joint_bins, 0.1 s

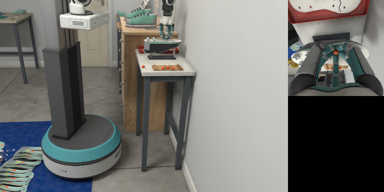R joints -31 42 93 0 45 71, 562 314 967, 0 0 -100, 76 -64 0, 14, tips 0 -15 145, 15 -5 145, 9 12 145, -9 12 145, -15 -5 146. Torso joints 772. Camera 830 -1531 1379, -20 88 -43, 97 23 3

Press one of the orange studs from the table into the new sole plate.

128 128 128 128 128 128 26 128 128 128 128 128 128 128 128 128 128 128 128 128 128 128 128
